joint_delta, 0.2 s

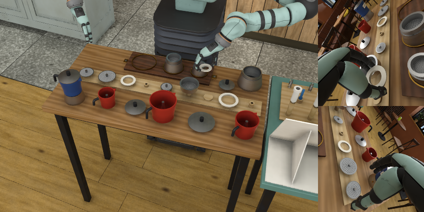R joints 24 89 -12 115 114 -65 8, 455 -335 972, 0 1 -100, 77 64 1, 74, tips 13 -4 105, 18 83 105, 3 82 105. L joints 57 73 -53 124 87 -58 28, 448 161 910, 2 -1 -100, -60 80 -2, 45, tips 13 -10 104, 18 -67 105, 4 -68 105. Torso joints 225. Base. Camera 1501 292 1788, -66 -20 -73, -28 96 -1

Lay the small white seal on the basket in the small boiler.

R501500499500500500500499t500500500i500499500m500500500 L486505495564519507450485t500496500i500502500m500501501 B500500500
